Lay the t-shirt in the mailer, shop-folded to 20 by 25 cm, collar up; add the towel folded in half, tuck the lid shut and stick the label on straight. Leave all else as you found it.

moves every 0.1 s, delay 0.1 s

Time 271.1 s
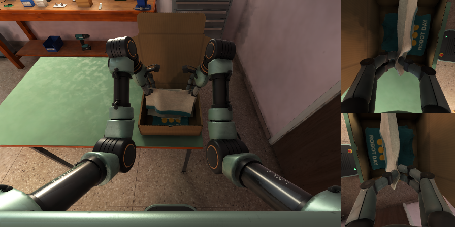C554 R522622371473594521507480598000t500492643i512508645m488509645e540607289 L478621371527594520504520402000t500507642i512490645m488490645e460606290 E500554

hold
R500497499 L500497499
R500491499e501491501 L500491499e499491501
R500485499e501484501 L500485499e499484501
R500483498e501482501 L500483498e499482501
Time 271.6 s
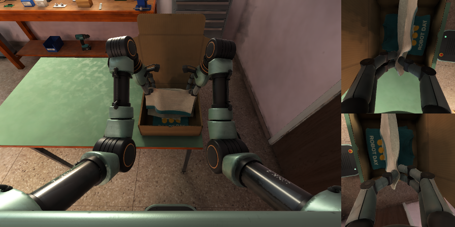C554 R522622371473594521507480598000t500492643i512508645m488509645e540608289 L478621371527594520504520402000t500507642i512490645m488490645e460607290 E500554

R500488498e501488501 L500488498e499488501
hold
hold
hold
hold
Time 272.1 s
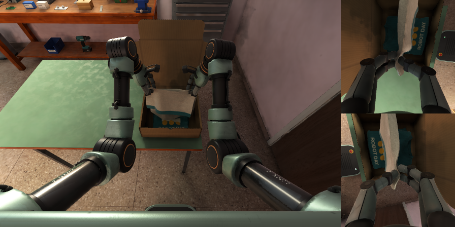C554 R522622371473594521507480598000t500492643i512508645m488509645e540607289 L478621371527594520504520402000t500507642i512490645m488490645e460606290 E500554

hold
hold
hold
hold
B495500500
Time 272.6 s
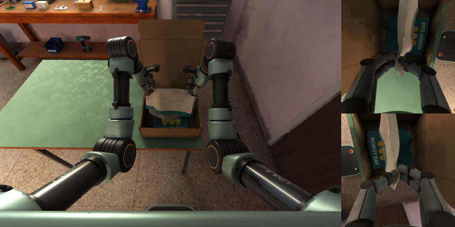C554 R522622371473594521507480598000t500492643i512508645m488509645e540607289 L478621371527594520504520402000t500507642i512490645m488490645e460606290 E500554

B482500500
B467500500
B460500501
B461500501
R500499498 B472500500
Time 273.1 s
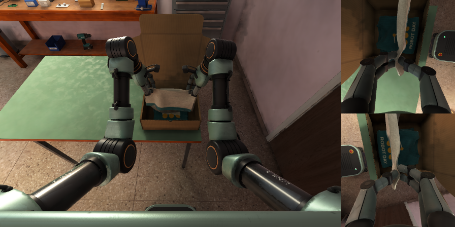C554 R522622370473594521507480598000t500492643i512508645m488509645e540607291 L478621370527594521504520402000t500507642i512490645m488490645e460606292 E500554

hold
hold
hold
hold
hold
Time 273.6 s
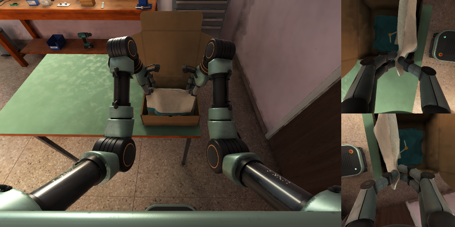C555 R522623371473594520507481598000t500492643i512508645m488509645e540606287 L478622371527594520504519402000t500507642i512490645m488490645e459605288 E500554

hold
hold
hold
hold
hold
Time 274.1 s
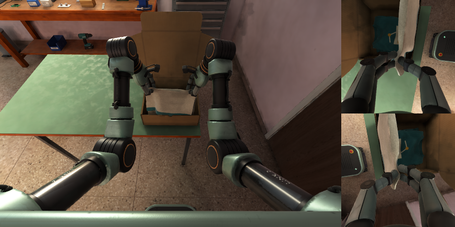C554 R522622371473594521507480598000t500492643i512508645m488509645e540607289 L478621371527594520504520402000t500507642i512490645m488490645e460606290 E500554

hold
hold
hold
hold
hold
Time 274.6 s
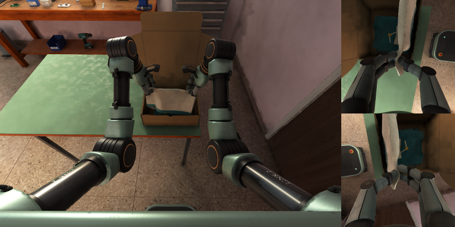C554 R522622371473594521507480598000t500492643i512508645m488509645e540607289 L478621371527594520504520402000t500507642i512490645m488490645e460606290 E500554

hold
R500502499 L500501499
R500504499 L500504499
R500506501 L500506501
R500507502 L500506502
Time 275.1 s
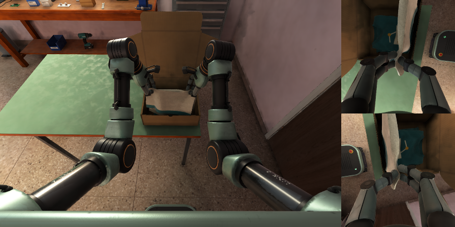C554 R522624371473594521507480598000t500492643i512508645m488509645e540607289 L478623371527594520504520402000t500507642i512490645m488490645e460606290 E500554

R500507503 L500507503
R500507503 L500508503
R500508503 L500508504
R500509504 L500508504
R500509506 L500509506
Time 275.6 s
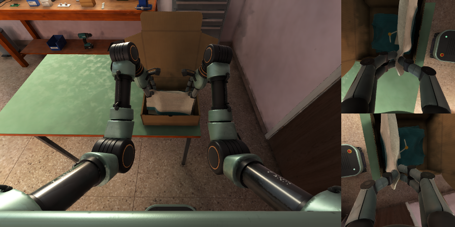C554 R522628373473594521507480598000t500492643i512508645m488509645e541607289 L479627373527594520504520402000t500507642i512490645m488490645e459606290 E500554

R501509507 L500509507
R501510508501500500500 L500509509501500500500
R500510510 L500510510
R500511511 L500511510
R501511512501501500500 L501511511501499500500
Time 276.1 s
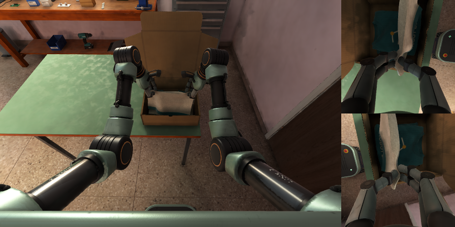C554 R522634379473594522507480598000t500492643i512508645m488509645e543606290 L479633379527594521504520402000t500507642i512490645m488490645e457605292 E500554

R501512513 L501512513
R501512513502500500500 L500512514502500500500
R501513514 L500512515
R501513516 L501513515
R501514517501500500500 L501514517501499500500
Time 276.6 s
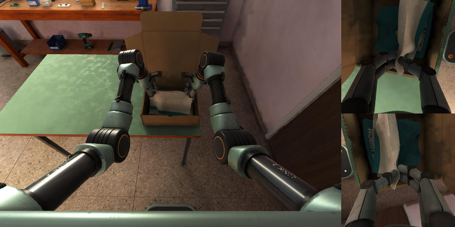C554 R523642387473593523508478597000t500492642i512508645m488509645e545603294 L479641387527594522504522403000t500507642i512490645m488490645e455602295 E500554

R501513516502501500500 L501513516502499500500
R501507509 L500507510
hold
R500498498
L500498497
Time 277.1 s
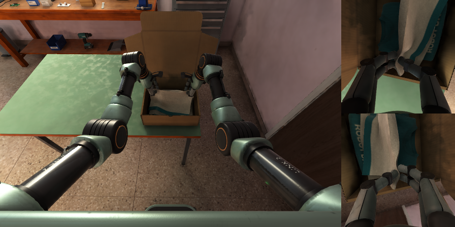C554 R523647393473593525508477597000t500492642i512508645m488509645e547598298 L479646393527593524505523403000t500507642i512490645m488490645e454596300 E500554

hold
hold
hold
hold
L500499497
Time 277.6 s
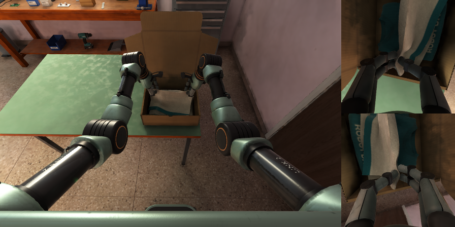C554 R523647393473593525508477597000t500492642i512508645m488509645e547598299 L480646393527593524505524403000t500507642i512490645m488490645e454597300 E500554

R500499495 L500499495 B502500500
R500499493 L500499493 B505500500
R500499491 L500499492 B508500500
R500500490 L500500491 B510500500
R499500488 L500499488 B512500500
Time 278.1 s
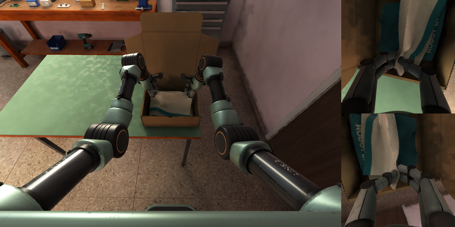C554 R523647390473593525509476597000t500492642i512508645m488509645e546600297 L480646391527593524505524403000t500507642i512490645m488490645e454599298 E500554

R500499486 L500499486 B513500500
R500498485 L500499484 B514500500
R500499483 L500498483 B515500500
R500499484 L500499484 B515500499
R500499485 L500499485 B514500499
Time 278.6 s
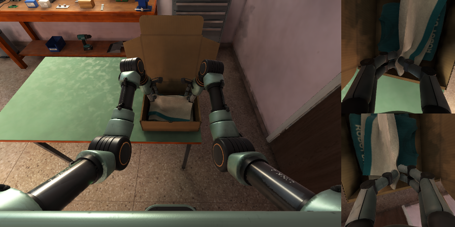C554 R523647383473593525509476597000t500492642i512508645m488509645e545607290 L480646383527593524505524403000t500507642i512490645m488490645e456606291 E500554

R500499485 L500499485 B514500500
R500499486 L500499486 B513500500
R500499488 L500499487 B511500500
R500499489 L500499490 B509500500
R500499491 L500498491 B508500500
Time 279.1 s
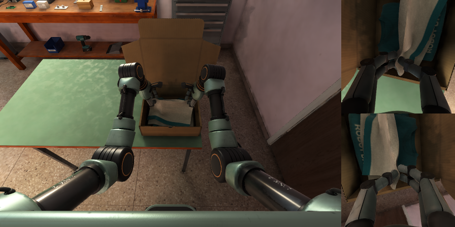C554 R523647376473593525508477597000t500492642i512508645m488509645e543612283 L479646376527593524505524403000t500507642i512490645m488490645e458611284 E500554

R500498494 L500498494 B505500500
L500499497 B502500500
hold
hold
hold
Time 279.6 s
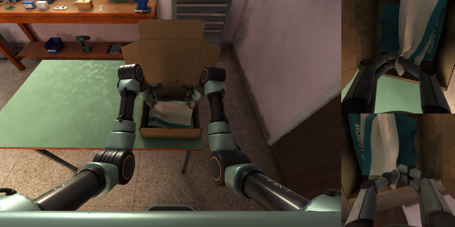C554 R523647374473593525508477597000t500492642i512508645m488509645e543613282 L480646374527593524505524403000t500507642i512490645m488490645e459612283 E500554

hold
R500505505 L500505505
R500510510500500499500 L500510509500500501500
R500511512 L500511511
R500510511501500499500 L500510511501500501500
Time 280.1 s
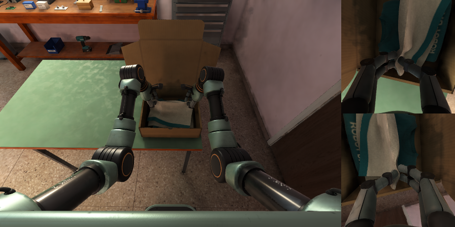C554 R523650377474593525508477597000t500492642i512508645m488509645e543612284 L480649377526594524505523403000t500507642i512490645m488490645e458611285 E500554

R500510510501500499500 L500510511
R500509510501500499500 L500510510501500501500
R500509510501500499500 L500509510501499501500
R500509510 L500508510501499501500
R500508510501500499500 L500509509501500501500
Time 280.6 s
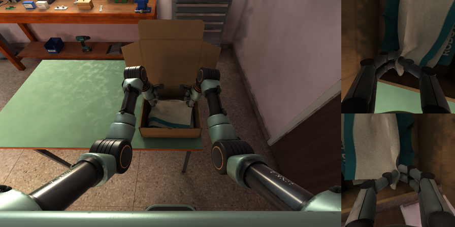C554 R523656384476594525508476597000t500492642i512508645m488509645e544608289 L480655384524594525505524403000t500507642i512490645m488490645e457607290 E500554

R500508510 L500508509
R500508509 L499508509501500500500
R500507509501501500500 L499507509502500500500
R500506508 L500506508
R500505508502500500500 L501505508
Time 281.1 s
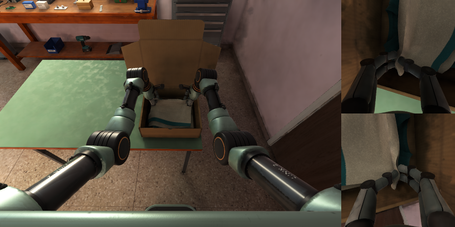C554 R523661389476594526508475596000t500492642i512508645m488509645e546603294 L480660389524593527505526404000t500507642i512490645m488490645e455603294 E500554

R500506508 L500506508501499500500
R500506508 L499506508
R500505508501500500500m500480490 L499505508502500500500
R500504507 L499504507502500500500
R500504506502501500500 L499504506
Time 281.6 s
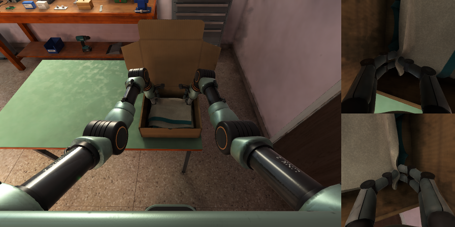C554 R523665395476593528508473596000t500492642i512508645m488509645e547597299 L480664395523593528505528404000t500507642i512490645m488490645e454597299 E500554

R500503506 L498503506501500500500
R500503506502500500500 L498503506502500500500
R500502505 L498502505502499500500
L499500501
R501498498
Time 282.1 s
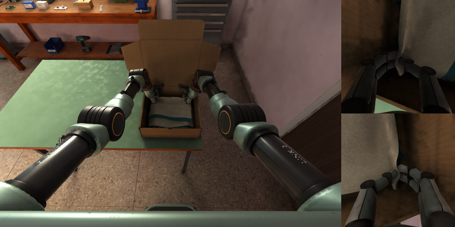C554 R522668399476592530509471595000t500492642i512508645m488509645e547587306 L479666399523592531506530405000t500507642i512490645m488490645e453588305 E500554

hold
hold
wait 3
Rt500521488i500483492m500482491 Lt500483491i500515493m500516493
Rt500511495i500492496m500491496 L499498497t500488495i500511496m500512496
Rt500494502i500506501m500505501 Lt500490496i500509496m500510496
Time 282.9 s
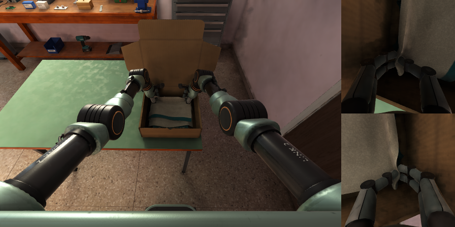C554 R523668399477592530509471595000t500492643i512508645m488509645e547584307 L479666399523592531506530405000t500507642i512490645m488489645e453587306 E500554

R500497497t500489503i500510502m500509502e500492504 Lt500498499i500503498m500504498
Rt500488503i500510502m500510501e500490505 L500498497t500508502i500495500m500496500
Rm500507501 Lt500511503i500493501m500494501
R501498496t500497500i500503500m500503500 Lt500511503i500492501m500493501
Li500495501m500495501
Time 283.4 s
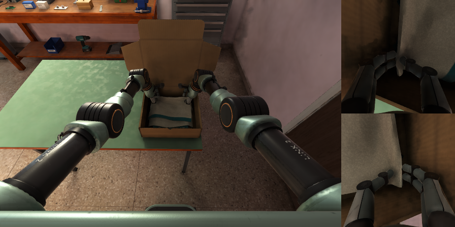C554 R522668399477592530509471595020t500481646i512518647m488518647e548582308 L479667399523592531506530405009t500513644i512487645m488486646e453586307 E500554

Rt500498500i500502500m500503500 Lt500505500i500495500m500495500
Lt500503500i500497500
Rm500502500
L499498497
Rt500498500i500502500m500501500e500505497 Lt500502500i500498500m500498500e499487506
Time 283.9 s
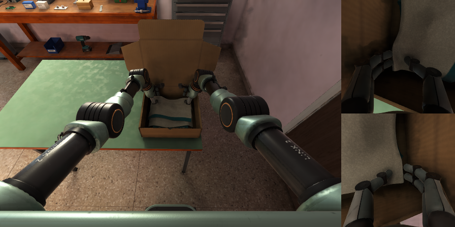C554 R523668399477592531509471595024t500479646i512520647m488520647e548582309 L479667399523592531506530405024t500521645i512480646m488480646e453586307 E500554

R501497496500501500500e499511494 L499497498m500499500e499485507
Lt500501500e500487506
Rm500501500
R500495497 L500495496e500504498
R500492498 L500491497e500513494
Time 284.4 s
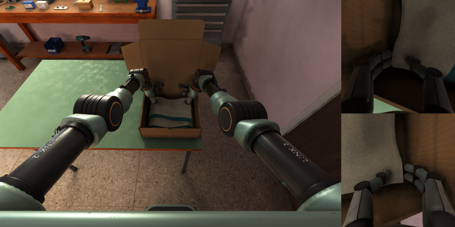C554 R523667399477592531509471595027t500477646i512522647m488522647e547585307 L479667400523592531506530405028t500523646i512478646m488478646e453581309 E500554

R499487499 L500488497e501518491
R500484498 L499484497e501515492
R500484497 L499483497e501508495
R500485498 L500485498e501502499
R500490497 L500491497
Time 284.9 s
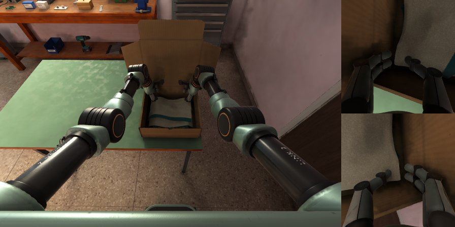C554 R523662400477592531509471595028t500477646i512522647m488522647e547589305 L479661400523592531506530405028t500523646i512478646m488478646e453590304 E500554

R500496495 L500495496
R499498493499499500500m500499500 L500498494499501500500i500501500
R499498490498499501500 L501499491498501499500
R499499488497499501500t500503499i500498499m500498499 L501499489497501499500t500498499m500501500
R499499485497499501500t500501500i500499500m500499500 L501499487496501499500t500493498i500504499m500504499
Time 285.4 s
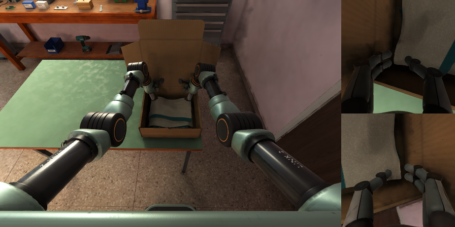C554 R522659398476593529509472596028t500477646i512522647m488522647e547593302 L479658398524593529506529404027t500523646i512478646m488478646e454592302 E500554

R498500482496499502500t500502500i500498500m500498500 L502500484496501498500t500497499i500501500m500501500
R498501480495499502500t500506498i500495499m500495499 L502501481495501498500t500492497i500506498m500506498
R498501477494498502500t500503499i500498499m500498499 L502502479494502498500t500501501i500500501m500500501
R497502474494498502500t500510497i500492498m500493498 L503502478494502497500t500494499i500505499m500505499
R497503474493498503500t500500501i500499500m500499500 L503504476493502497500t500502502i500500501m500500501
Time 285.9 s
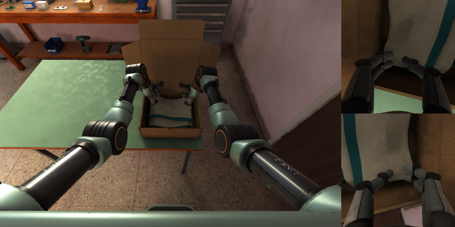C554 R521660388473594520507481598019t500482644i512518646m488518646e547600297 L480659390527594520504520402017t500516643i512482645m488482645e454598299 E500554

R496503472493498503500t500508497i500493498m500493498 L503505475493502497500t500496499i500504499m500504499
R497504470492497503500t500497502i500502501m500502501 L503506474493502497500t500489496i500509497m500510497
R496506468492497503500t500505498i500496499m500496499 L503507472492503497500t500500501i500500501m500501500
R497505474494498503500t500497503i500501502m500501502 L503506477493503498500t500493498i500506499m500506499
R499502487497499501500t500503500i500497500m500497500 L501502488t500507503i500497502m500496502
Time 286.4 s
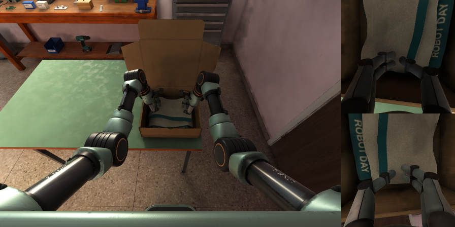C554 R519663373467594507504494600012t500486644i512514645m488515645e546608289 L482663376533594506501507400004t500510642i512488644m488489644e454605293 E500554

Rt500497502i500502501m500502501
Rm500501501
Rt500497501i500502501 Li500498501
hold
R500499499 L500499499
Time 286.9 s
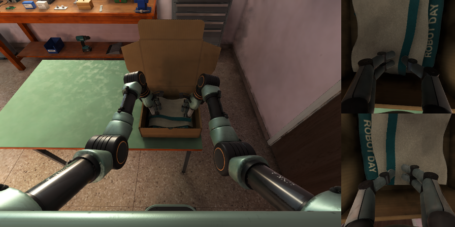C554 R519664370466594504503497600012t500485645i512515646m488514646e546609288 L482664373534594503499504400013t500516645i512486646m488485646e454606292 E500554

R500503499 L500502499
R500507499 L500506499
R500509499 L500508499
R500509499 L500508499
R500508498 L500507498
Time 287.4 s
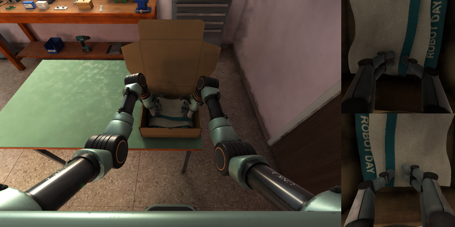C554 R519667370466594504503497600014t500484645i512515647m488515647e546609288 L483667374534594503499504400014t500516645i512485647m488485646e453605292 E500554

R500508498 L500507498
hold
R500500499
R500499497 L500499497
R500499496 L500499494
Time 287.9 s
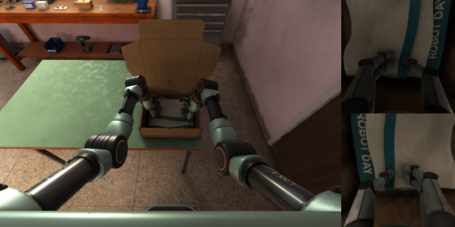C554 R519670370466594504503497600014t500484645i512515647m488515647e547609288 L483669373534594503499504400014t500516645i512485647m488485646e453605292 E500554

R499499495 L500499492
R500499495 L500498493
R500499494 L500499493
R500499495m500500499 L500499493
R500499495 L500499493
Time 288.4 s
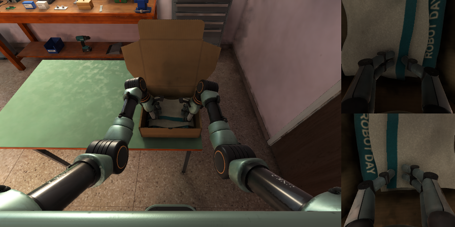C554 R519670368466594504503497600014t500484645i512515647m488515647e546611286 L483669370534594503499504400014t500516645i512485647m488485646e454608289 E500554

R500499495 L500499493
R500499495 L500499493
R500499495 L500499493
R500499495m500500501 L500499493
R500499496 L500499493
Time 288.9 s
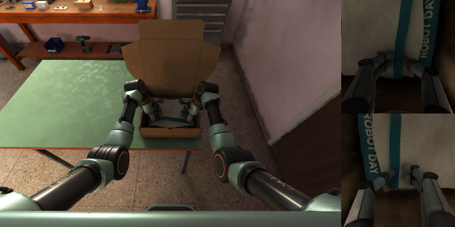C554 R519670366466594504503497600014t500484645i512515647m488515646e546612284 L482669367534594503499504400014t500516645i512485647m488485646e454611286 E500554

hold
Rm500499500
hold
hold
L500494500
Rm500498499 L500489501
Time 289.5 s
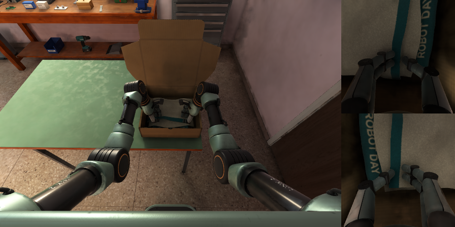C554 R519670365466594504503497600014t500484645i512515647m488516647e546613283 L482669366534594503499504400014t500516645i512485647m488485646e455612285 E500554

L500489503
L500493504
L500497507
L500499510
L500501510
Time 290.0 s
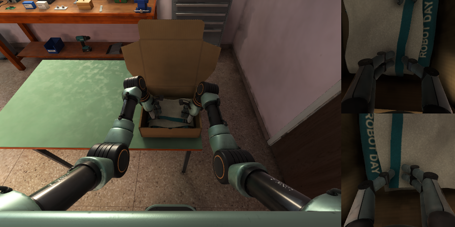C554 R519670365466594504503497600014t500484645i512515647m488515646e546613284 L483666370534594503499504400014t500516645i512485647m488485646e454610287 E500554

L500502509
R500500498 L499505505
L499507502
R500501499 L500508500
R500501499 L500506500
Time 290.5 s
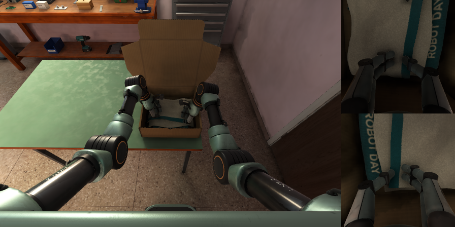C554 R519671365466594504503497600014t500484645i512515647m488515646e546613283 L482669373534594503499503400014t500516645i512485647m488485646e453606292 E500554

L500503499
Rm500500501
R500500498m500500501 L500499498
Rm500500501 L500499497
R500499498m500500499 L500499496
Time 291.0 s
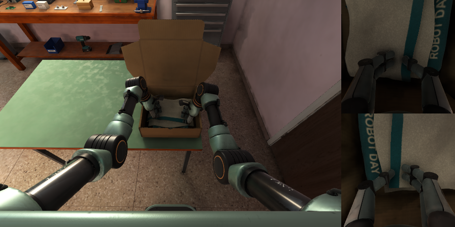C554 R519671365466594504503497600014t500484645i512515647m488515647e546613283 L482671373534594503499504400014t500516645i512485647m488485646e453605293 E500554

R500499497 L500499496
R500499496 L500499495
R500499495 L500499493
R500499495 L500499492
R499499495m500499500 L500499491
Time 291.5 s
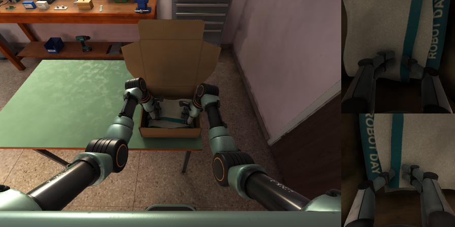C554 R519671364466594504503497600014t500484645i512515647m488515646e546614282 L482671371534594503499504400014t500516645i512485647m488485646e453607290 E500554

R499499495 L500499490m500501501
R500499494 L500499490
R500499493 L500499489
R500499493m500499500 L500499489
L500499492
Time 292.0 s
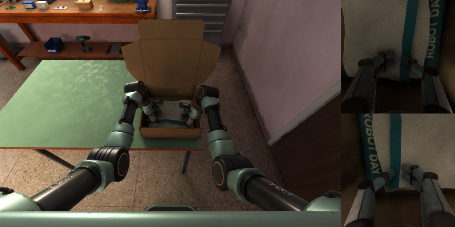C554 R519671361466594504503497600014t500484645i512515647m488515646e545615279 L482671366534594504499504400014t500516645i512485647m488484647e454612285 E500554

hold
Lm500502499
hold
Rm500499500
R500499501 L500499501m500501499
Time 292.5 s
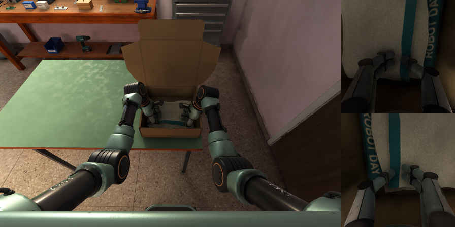C554 R519671361466594504503497600014t500484645i512515647m488515647e545616279 L482671365534594503499504400014t500516645i512485647m488485647e455613283 E500554

R500499503 L500500503
R500499504 L500500504
R500499504 L500499504
R500499504 L500498504m500499500
R500499504 L500499504
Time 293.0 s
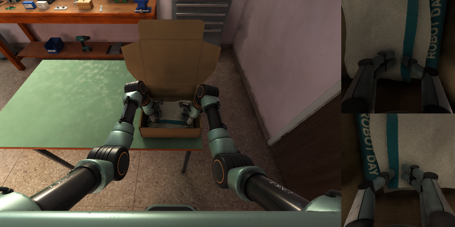C554 R519671363466594504503497600013t500484645i512515647m488514646e545615281 L483671367534594503499504400013t500516645i512485647m488487646e454611286 E500554

R500498504m500501500 L500499504
R500499504 L500499504m500498501
R501499504 L500499504m500499501
R501499503m500502501 L500499504
R500499502
